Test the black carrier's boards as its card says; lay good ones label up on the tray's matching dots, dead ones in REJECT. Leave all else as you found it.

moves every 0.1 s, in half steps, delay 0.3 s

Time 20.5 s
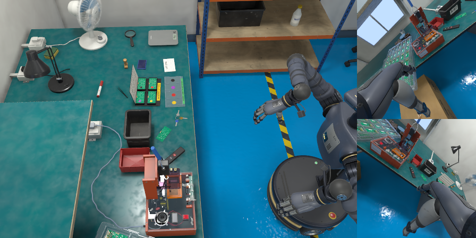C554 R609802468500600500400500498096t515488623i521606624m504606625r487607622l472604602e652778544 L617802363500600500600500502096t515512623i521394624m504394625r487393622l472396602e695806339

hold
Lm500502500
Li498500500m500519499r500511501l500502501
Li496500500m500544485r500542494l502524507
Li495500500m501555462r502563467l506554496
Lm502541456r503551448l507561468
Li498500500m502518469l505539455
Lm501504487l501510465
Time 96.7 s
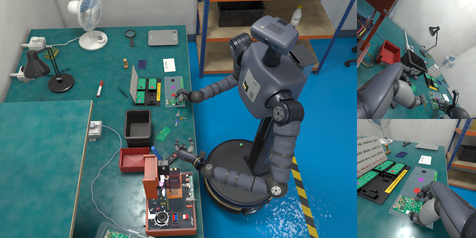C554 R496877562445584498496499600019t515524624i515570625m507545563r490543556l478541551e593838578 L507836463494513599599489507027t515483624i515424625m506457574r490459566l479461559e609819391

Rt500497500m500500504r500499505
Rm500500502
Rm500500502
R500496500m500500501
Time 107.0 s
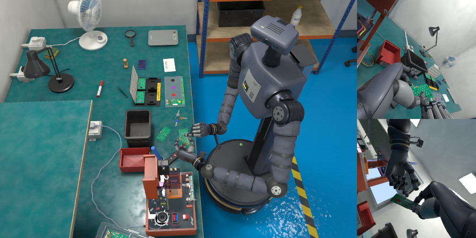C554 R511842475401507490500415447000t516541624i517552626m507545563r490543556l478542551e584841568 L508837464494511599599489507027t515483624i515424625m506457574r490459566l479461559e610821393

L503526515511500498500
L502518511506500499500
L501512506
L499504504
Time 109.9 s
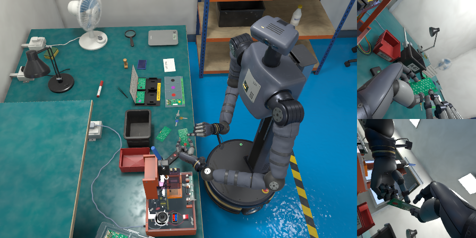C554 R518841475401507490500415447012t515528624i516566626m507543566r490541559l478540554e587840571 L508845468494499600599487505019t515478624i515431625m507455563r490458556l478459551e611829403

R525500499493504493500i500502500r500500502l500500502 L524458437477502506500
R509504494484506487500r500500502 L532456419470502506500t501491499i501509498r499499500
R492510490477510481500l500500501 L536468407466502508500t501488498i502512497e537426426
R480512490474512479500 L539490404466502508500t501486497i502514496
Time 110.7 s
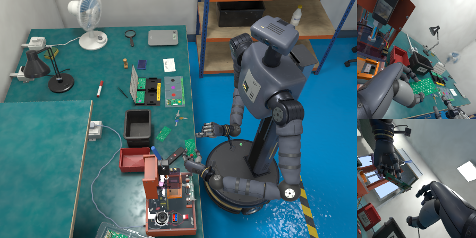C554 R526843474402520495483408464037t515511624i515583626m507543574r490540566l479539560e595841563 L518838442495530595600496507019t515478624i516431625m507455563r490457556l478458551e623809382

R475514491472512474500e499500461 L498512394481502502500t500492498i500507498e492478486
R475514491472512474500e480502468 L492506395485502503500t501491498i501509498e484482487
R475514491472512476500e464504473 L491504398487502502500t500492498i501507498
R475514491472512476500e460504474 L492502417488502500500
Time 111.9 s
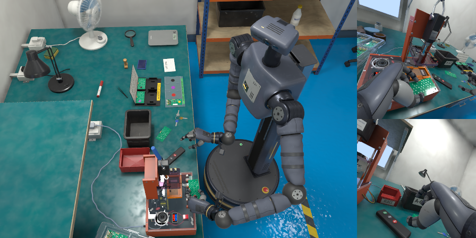C554 R510854469425565492436429529037t515511624i515583626m507543574r490540566l479539560e578842545 L520844397495557582600502504020t515478624i516431625m507455562r490457556l478458551e620801377

R473514495474512475500e451492489
R473516495472512476500e452492493
R474516495472512476500e454490495
R474516495472512476500e456490498
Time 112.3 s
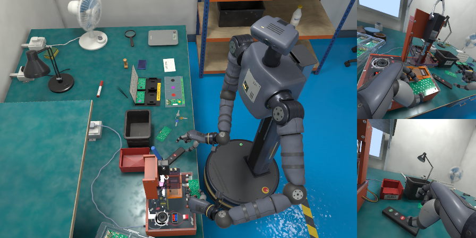C554 R505857467436575483428450548037t515511624i515583626m507543574r490540566l479539560e568840542 L520844397495557582600502504020t515478624i516431625m507455562r490457556l478458551e621801377

R473514495472512474500e471492494
R474516495474512475500e483496495
R476516495474512477500e480494498
R480514496479510482500e479494502
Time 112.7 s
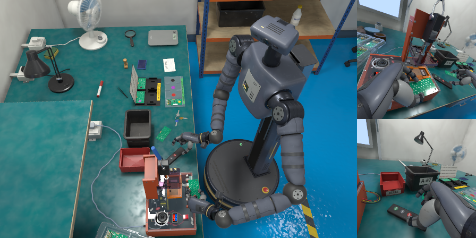C554 R500861465448580472427474563037t515511624i515583626m507543574r490540566l479539560e559838541 L520844397495557582600502504020t515478624i516431625m507455562r490457556l478458551e621801377

R484508499486506487500
R492504498491502492500
hold
R500500500
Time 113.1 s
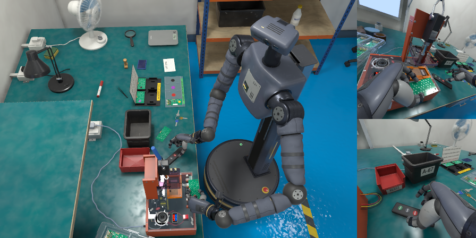C554 R495865464458582462430497571037t515511624i515583626m507543574r490540566l479539560e556837541 L520844397495557582600502504020t515478624i516431625m507455562r490457556l478458551e621801377

hold
hold
R500512502 L486502499500502500500
R502524502 L469504500
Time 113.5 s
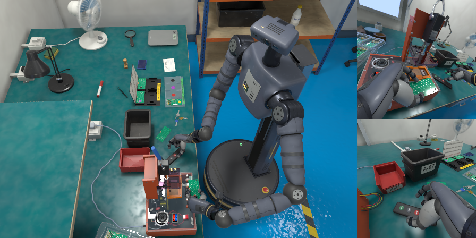C554 R495865464459582460430500571037t515511624i515583626m507543574r490540566l479539560e556838541 L520844397495557582600502504020t515478624i516431625m507455562r490457556l478458551e621801377

R500536500500498500500 L443510499500504500500
R500540500 L423514497500506498500
R500538502500498500500 L414516504498508498500t501491498i501509498m500500501
R500530502 L420518515497506495500t501488498i501512497
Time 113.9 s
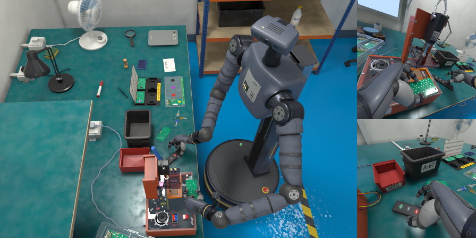C554 R495869464459582460429500571037t515511624i515583626m507543574r490540566l479539560e557838541 L514845397497557582600502502020t515478624i516431625m507455562r490457556l478458551e613804379

R500524502 L445516530495504495500t501486497i501514496
R502518500 L470514539495502493500t501483496i502516495
R502510500 L487514536493500495500t501485496i502514496
L492514529493500495500t500492499i501507499m500500499
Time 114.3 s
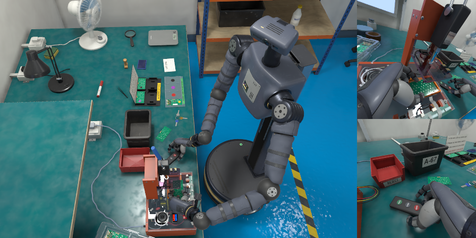C554 R494876464460582459429500570037t515511624i515583626m507543574r490540566l479539560e558838542 L498849400503558581600499497019t515478624i515431625m507455563r490457556l478458551e594807385

L497514518493500497500
L498512508492500498500
L498506500494500501500i501508498
L496502497495500503500
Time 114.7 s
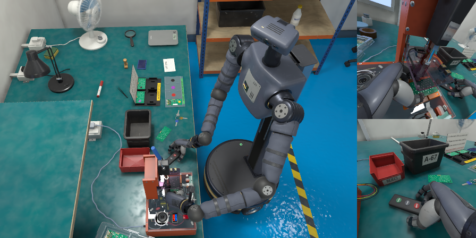C554 R495878464460582459429500570037t515511624i515583626m507543574r490540566l479539560e558838542 L496852406505562578600495497019t515477624i516431625m507455562r490457556l478458551e592808386

L496500499497500504500
R500500500 L500502500497498506500
L502502500497498507500
L502502500497500506500
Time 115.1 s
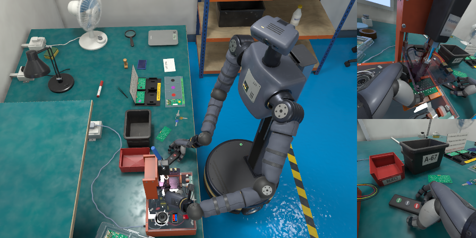C554 R495878464460582459429500570037t515511624i515583626m507543574r490540566l479539560e558838542 L495853406504565576600496497019t515478624i516431625m507455562r490457556l478458551e592808386

hold
L500502500500500502500
hold
Lt500491498i501509498m500500501
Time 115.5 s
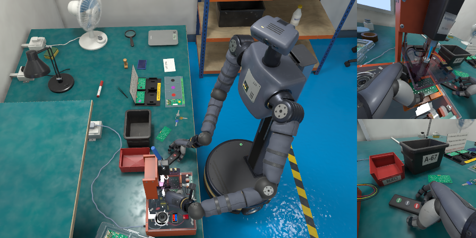C554 R495878464460582459429500570037t515511624i515583626m507543574r490540566l479539560e558838542 L495854406502566575600500498019t515477624i516431625m507455562r490457556l478458551e594808386

Rt500504500i500496500 Lt500490498i501510498
Rt500512500i500489500 Lt500494498i501506498m500501503r500501502l500501501
Ri500489500 Lt499500500i500499500m500502507r500502507l501502506
Rt500511500i500487500 Lt499504500i499494500m500500508r500502506l501502505
Rt500508500i500494500 Lt499505501i499493501m500500506
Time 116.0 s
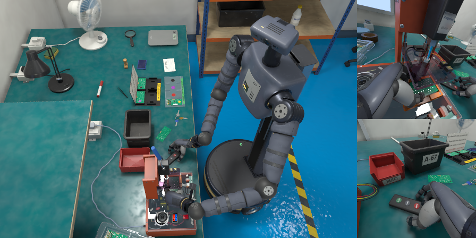C554 R495878464460582459429500570031t515515624i515578626m507543574r490540566l479539560e558838542 L495854406501566575600501498019t516477624i516431625m507455563r490457556l478459551e594808386

Rt500502499i500495499 Lt498506500m500500505r500500502l500500502
Rt501511497i502486496m500500498r500500498l500500498 Lt498507500i500498500r500500502
Rt501521494i503476492m500500497r500500497l501500497 Lt498507500r500500502l500500502
Rt502525493i503475492m500500497 L502500500t498508501r500500502
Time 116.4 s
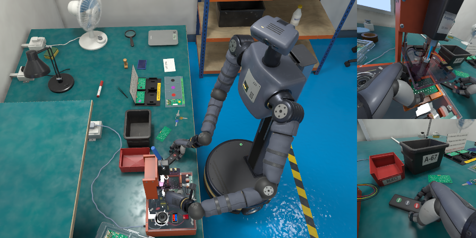C554 R495877464460582459429500570021t515522625i515571626m507543574r490540566l479539560e558838542 L495854406501566575600501498023t516478624i515424626m507456572r490459562l479461556e594808386

Rt502527492i503475492m500500497r500500497l501501497 Lr500500502l500500502
Ri504475492m500500497r500500497 Lt497507500
Rm500500497l500500498 Ll501500501
Rm500500497r500500497l500500498 Lt497503500
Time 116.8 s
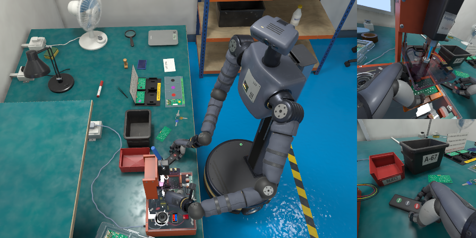C554 R495878464460582459429500570019t515522624i514569625m507543570r490540563l479539556e558838542 L495854406501566575600501498028t516483625i515424625m507456574r490459565l478461558e594808386

R500498500
R500488500m500500497r500501497l500501498e491498504 L502496498502496500500t497502500
R502474500 L505492495504492503500t497501500
R504456501504496503500 L512484482507492503500
R508446500507492503500t502525493m500501498r499501498l500501499 L519476465509494504500t498500500e521488486
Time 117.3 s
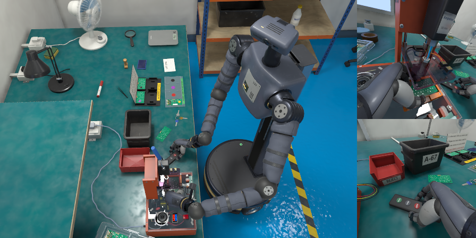C554 R495877464460582459429500570019t515523624i514569625m507543566r490540559l479540553e558838542 L495854406501566575600501498029t516485625i515424625m507456574r490459566l479461559e595809385

R514438501516484503500 L531472453508496502500t501498500
R520436502522478504500 L544472449t502497500
R524436505525476507500 L561472457498500500500
R524436505527476507500e470492508 L569474469496500501500
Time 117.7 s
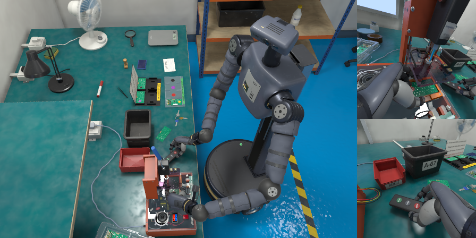C554 R496868464460583461426496567019t515522624i514569625m507544564r490542557l478541552e556838543 L498850401496562578600503504030t513485624i515424625m507456574r490459566l479461559e600807383

R524436505527474507500 L559480481496500499500
R522438504526474505500 L537488487496502499500
R522440504526474505500 L515494495
R522438502525474507500
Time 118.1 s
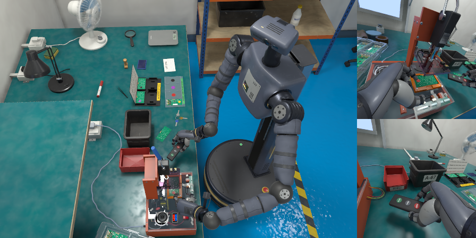C554 R501854465463588470416481551019t515522624i514569625m507544563r490542556l478541552e550836545 L511844392495563577600503504027t515483624i515424625m507456574r490459566l479461559e613802378

R524438503525476507500e465482491
R524438503526476505500 L500500500
R522440504526476505500
R520446504523478506500e481488484
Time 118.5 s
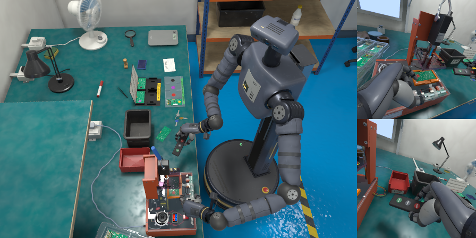C554 R506841466463591480409470529019t515522624i514569625m507544563r490542556l478541552e544833544 L514843391496564576600502504027t515483624i515424625m507456574r490459566l479461559e614801377

R516460503517484505500e496496487
R512474500510490502500e506500489
R506488499504494501500e505502495
R502498500502498500500
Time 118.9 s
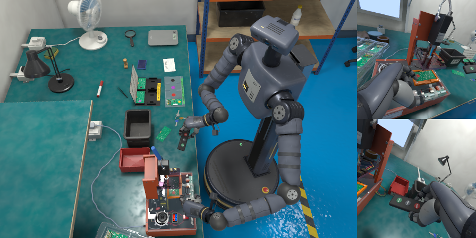C554 R510829467462592490408463508019t515522624i514569625m507544563r490542556l478541552e540831541 L514843391496564576600502503027t515483624i515424625m507456574r490459566l479461559e614801377

R498500502
hold
hold
hold
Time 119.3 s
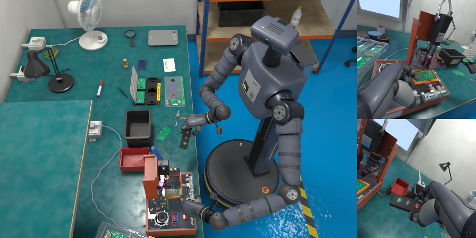C554 R511827467462592492408462503019t515522624i514569625m507544563r490542556l478541552e540831540 L514843391496564576600502503027t515483624i515424625m507456574r490459566l479461559e614801377

L500486498502500502500
L499468496501500504500
L498438491502500509500
L498414487504500513500
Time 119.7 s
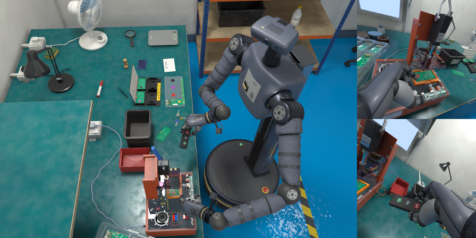C554 R511827467462592492408462503019t515522624i514569625m507544563r490542556l478541552e540831541 L514842391495564577600503503027t515483624i515424625m507456574r490459566l479461559e614801377

L496400487506500513500e511466484
L492394488506500513500
L485394491505500515500
Rt501526492m500501500r500501499l500500499 L476396499505500515500
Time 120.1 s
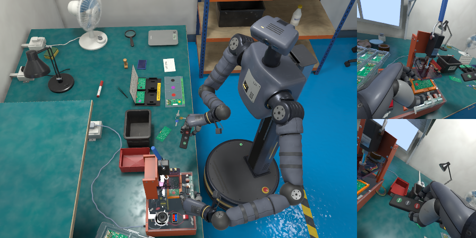C554 R511827468462592492408462503019t515522624i514569625m507544563r490542556l478541552e540831541 L513826389490562578599511504027t515483624i515424625m507456574r490459566l479461559e617796374

L464402507506500513500
L452406515508502512500
L441414523508502512500
L434420528506502509500e432492505
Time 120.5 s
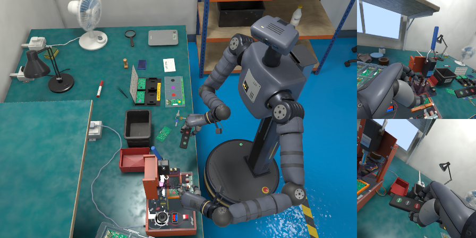C554 R511827467462592492408462503020t514523624i514569625m507545563r490542556l478542551e540831541 L508804388484557580598521504027t515483624i515424625m507456574r490459566l479461559e614792372

L430424533506502509500e429488507
L430426533506500509500
L432428534506500509500
L436434537504500509500
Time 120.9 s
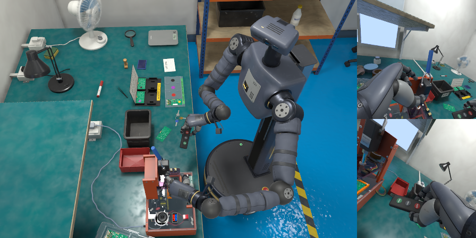C554 R511827467462592492408462503020t514523624i514569625m507545563r490543556l478541551e540831541 L494786394482552583596528504027t515483624i515424625m507456574r490459566l479461559e599790373

L449462543503500507500
L464490550503500505500
L485510548501500504500
L504518542501500506500
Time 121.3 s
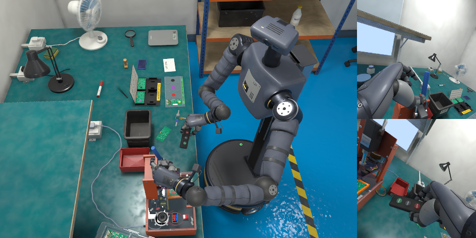C554 R511827468462592492408462503020t514523624i514569625m507545563r490543556l478541551e540831540 L481773402479548585594533504027t515483624i515424625m507456574r490459566l479461559e585788377

L534510525499500516500
L561502512499500526500e569532489
L575504504498500530500i500501500
L577514503498500532500i500503500
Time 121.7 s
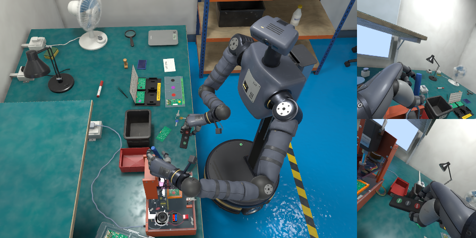C554 R511827468462592492408462503020t514523624i514569625m507545563r490543556l478541551e540831540 L481775411477546586592539504027t515483624i515423625m507456574r490459566l479461559e588793378

L573524504500500533500i500504500
L569534503500502533500i500505500
L562544504498502532500i500506500
L557552503498502530500i501506500
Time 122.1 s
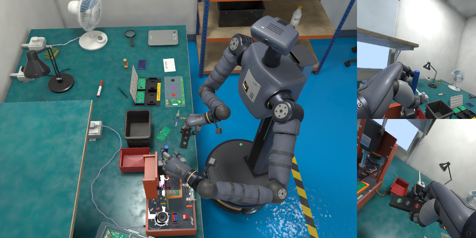C554 R511827468462592492408462503020t514523624i514569625m507545563r490543556l478541551e540831541 L496777411466540585580559504029t515483624i515421625m507456574r490459566l479461559e604802378

L549560501500502531500
L540566502500502533500i501505499
R500500500 L530572502500500533500e512558563
L520574500498500530500e501548557
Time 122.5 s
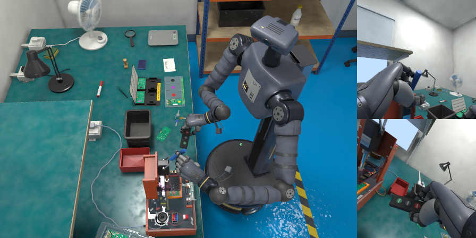C554 R511827468462592492408462503020t514523624i514569625m507545563r490543556l478541551e540831541 L508787412458533585565576503027t515483624i515424626m507456574r490459566l479461559e615815387

L510568500499502526500e489538549
L500560498500502520500i499502500
L494552499499500516500
L492546498499500514500i499501500
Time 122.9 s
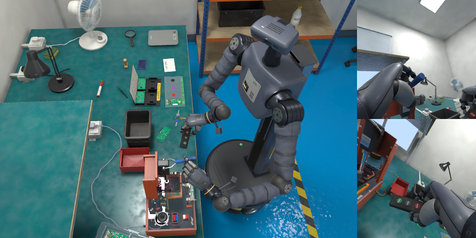C554 R511827468462592492408462503020t514523624i514569625m507545563r490543556l478541551e540831541 L513801412451523584546589502026t515483624i516426625m507456574r490459566l479461559e616826400

L492538498500500510500
L492530498498500508500i499500500
L496518499
L498508500
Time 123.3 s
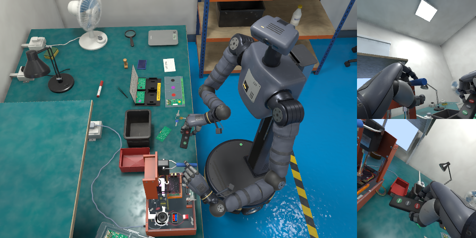C554 R511827468462592492408462503020t514523624i514569625m507545563r490543556l478541551e540831541 L511810412449518584536593502026t515482624i515426625m507456574r490459566l479461559e611830406

hold
Rt503525493
L498502498
L504496489
L515490476
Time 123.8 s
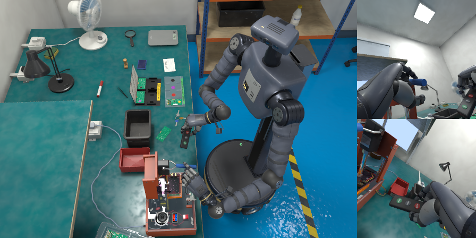C554 R511827468462592492408462503020t514523624i514569625m507545563r490543556l478541551e540831541 L511812412449517584534594501027t515482624i515423626m507456574r490459566l479461559e610830406

L530482459
L546480452500500498500
L568492456498496491500i500499500e555494490
L585508470495492483500e583498502
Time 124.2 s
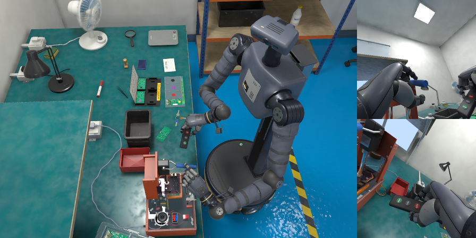C554 R511827468462592492408462503020t514522624i514569625m507545563r490543556l478541551e540831541 L513811409449517584534594501026t515482624i514425625m507456574r490459566l479461559e612829404

L585518504494490478500e605500516
L567520543494490477500e607498529
L534516578496490479500e585500537
L505512601495492483500e560504540
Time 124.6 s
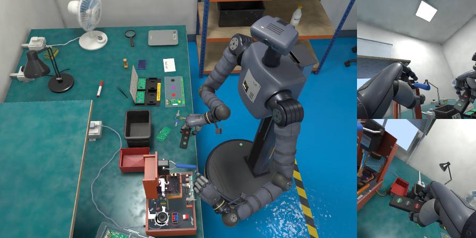C554 R511827467462592492408462503020t514522624i514569625m507545563r490543556l478541551e540831541 L528811400447524581542591501027t515482624i515425625m507456574r490459566l479461559e629828404

L489510610497492485500e542504537
L484510607496492487500e533502529
L471512600496492487500
L452514591497494485500
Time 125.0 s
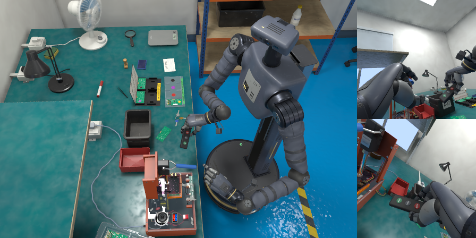C554 R511827468462592492408462503020t514522624i514569625m507545563r490543556l478541551e540831541 L534815418446535576555584501027t515482624i515424625m507456574r490459566l479461559e643829412

L432514579496494487500
L418516566496494487500
L414518557496492487500
L421518552496494489500
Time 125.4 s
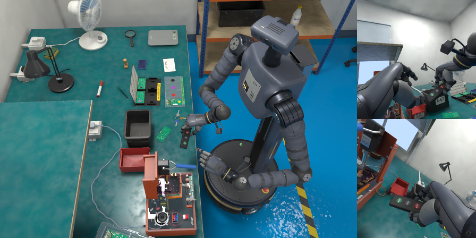C554 R511827468462592492408462503020t514522624i514569625m507545563r490543556l478541551e540831541 L526818438446542573563577502027t515482624i515424625m507456574r490459566l479461559e641830413

L439512539496496491500
L461508523497496493500e461494480
L482504509e482496488
Le494498497
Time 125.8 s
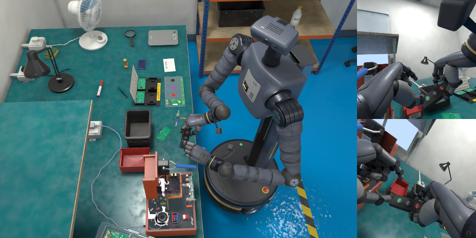C554 R511827468462592492408462503020t514522624i514569625m507545563r490543556l478541551e540831541 L510822451447548570569572503027t515482624i515424625m507456574r490459566l479461559e627831408

L500502500
hold
hold
hold
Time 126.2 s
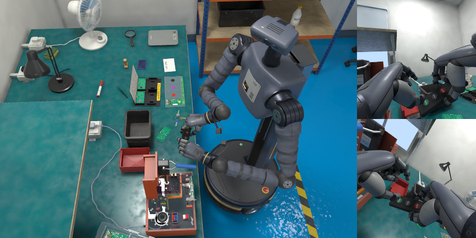C554 R511827467462592492408462503020t514522624i514569625m507545563r490543556l478541551e540831541 L506822452447550568571571503027t515482624i515424625m507456574r490459566l479461559e625830407

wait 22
L497506504
L494514509
L492516511
L494514509
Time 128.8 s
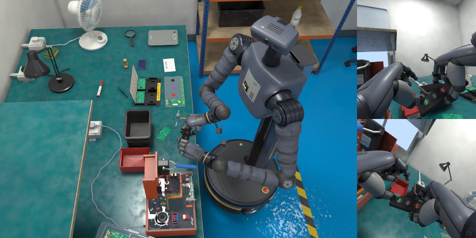C554 R511827468462592492408462503020t514522624i514569625m507545563r490543556l478541551e540831541 L506823453447550568571571503027t515482624i515424625m507456574r490459566l479461559e624831407

L497510507500502500500
L497508506
L497506504
hold
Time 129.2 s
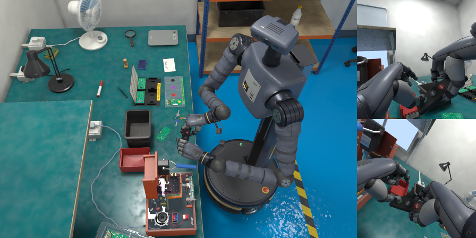C554 R511827468462592492408462503020t514522624i514569625m507545563r490543556l478541551e540831541 L505826455447550569571571503026t515482624i515424625m507456574r490459566l479461559e623832410

hold
L500500502
L500498500
L505488495500498502500t500502500
L513478486
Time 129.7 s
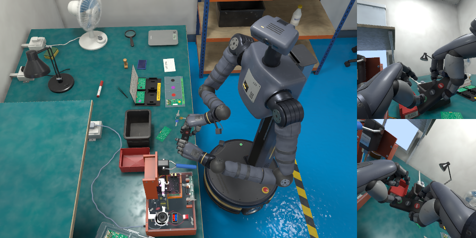C554 R511827468462592492408462503020t514523624i514569625m507545563r490543555l478541550e540831541 L504827455448550569571570503026t515481624i515424625m507456574r490459566l479461559e623832410

L536472470501500504500
L562472453502504509500t500499500
L582474444504506511500t500499500
L589480440504506513500
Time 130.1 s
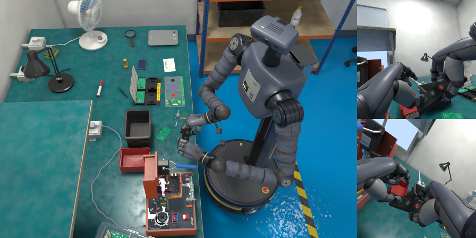C554 R511827468462592492408462503020t514523624i514569625m507545563r490543555l478541551e540831541 L506823453447550568570571503027t515483624i515424625m507456574r490459566l479461559e627831408

L586484433505508515500
L578486423505508515500
L556486409505508515500
L535488395505510515500e489496482
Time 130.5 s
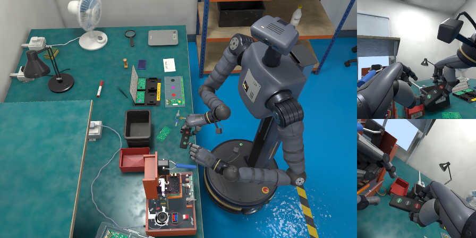C554 R511827467462592492408462503020t514523624i514569625m507545563r490543555l478541551e540831541 L523818440445544571564577502026t515482624i515424625m507456574r490459566l479461559e643829413

L518490387505510517500e468496465
L508490385505508517500
L491488397505510517500
L476484414504510519500
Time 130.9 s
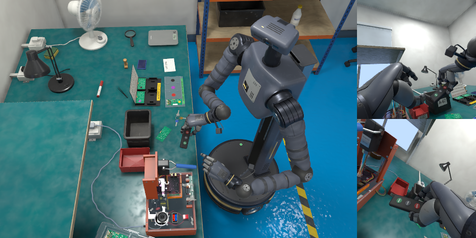C554 R511827468462592492408462503020t514523624i514569625m507545563r490543555l478541551e540831541 L534815421445535576555583501026t515482624i515424625m507456574r490459566l479461559e643828411

L452482454504510519500
L436482494505510517500
L429484519504508513500
L435488528502506511500e435504502
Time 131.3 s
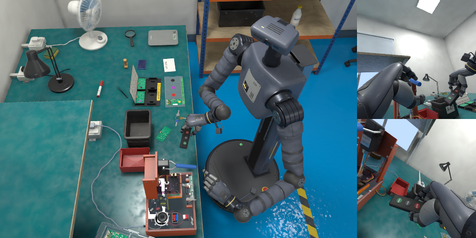C554 R511827467462592492408462503020t514523624i514569625m507545563r490543555l478541551e540831541 L531812400446525581543590501026t515482624i515424625m507456574r490459566l479461559e627828404

L448496537501502506500e455506510
L461502541501500504500e474508517
L474506540
L482506531
